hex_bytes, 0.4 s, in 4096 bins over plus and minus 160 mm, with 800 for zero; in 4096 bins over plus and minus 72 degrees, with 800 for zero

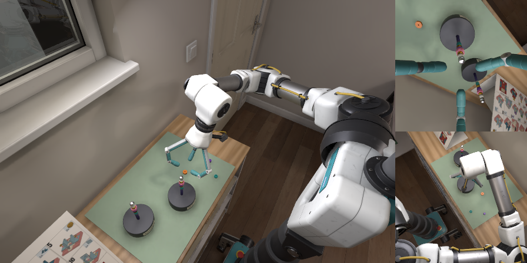R -18 676 421, -27 95 -14, -32 -23 -92, 50, tips 0 -31 170, 27 16 170, -27 15 170. Camera 1763, 3 75 66, 100 -4 0

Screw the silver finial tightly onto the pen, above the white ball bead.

8157EC6F170A74774AB70800800800800800800800800800
